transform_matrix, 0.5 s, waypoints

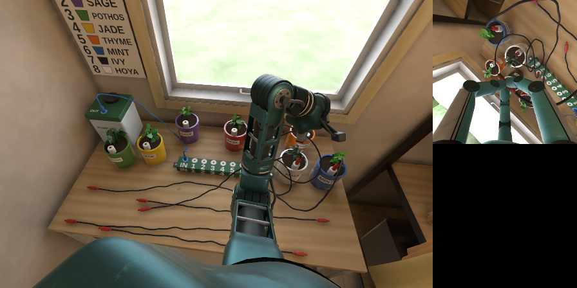R 555 126 321, 45 -6 -89, -61 71 -35, 3, tips 0 -6 146, 9 5 150, -11 6 150. Base. Head 41 52. Camera 87 50 764, 47 41 -78, 66 -75 0
matrix: -0.655 -0.609 0.448 0.555 -0.700 0.711 -0.057 0.126 -0.284 -0.351 -0.892 0.321; gripper: 0.003; thumb: 0.000 -0.006 0.146; index: 0.009 0.005 0.150; middle: -0.011 0.006 0.150
base: 0.000 0.000 0.000
head: 0.721 0.900

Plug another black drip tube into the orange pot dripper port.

matrix: -0.782 -0.395 0.483 0.649 -0.279 0.914 0.296 0.138 -0.558 0.097 -0.824 0.315; gripper: 0.023; index: -0.024 -0.014 0.120; middle: 0.021 -0.012 0.121
